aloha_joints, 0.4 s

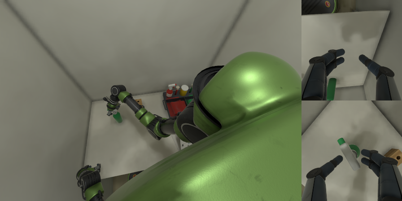R joints -8 16 87 43 -97 78, 584 -64 1002, 24 10 -97, 39 -92 0, 44, tips 0 -30 145, 12 31 146, -12 30 146. L joints 0 -33 113 -39 -44 -100, 348 254 892, 31 -11 -95, 58 81 10, 34, tips 0 26 146, 12 -25 146, -12 -25 147. Torso joints 789. Base. Head -38 57. Camera 86 -43 1781, 42 -33 -84, -62 -78 0
[-0.003, -0.575, 1.964, -0.682, -0.772, -1.743, 0.27, 0.000, 0.026, 0.146, 0.012, -0.025, 0.146, -0.012, -0.025, 0.147, -0.144, 0.278, 1.510, 0.747, -1.700, 1.357, 0.35, 0.000, -0.030, 0.145, 0.012, 0.031, 0.146, -0.012, 0.030, 0.146, 0.789, 0.000, 0.000, 0.000, -0.669, 1.001]

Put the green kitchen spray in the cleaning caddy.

[-0.003, -0.575, 1.964, -0.682, -0.772, -1.743, 0.27, 0.000, 0.027, 0.145, 0.012, -0.025, 0.147, -0.012, -0.025, 0.146, -0.143, 0.270, 1.438, 0.743, -1.642, 1.300, 0.37, 0.000, -0.032, 0.146, 0.012, 0.031, 0.147, -0.012, 0.031, 0.147, 0.789, 0.000, 0.000, 0.000, -0.669, 1.001]
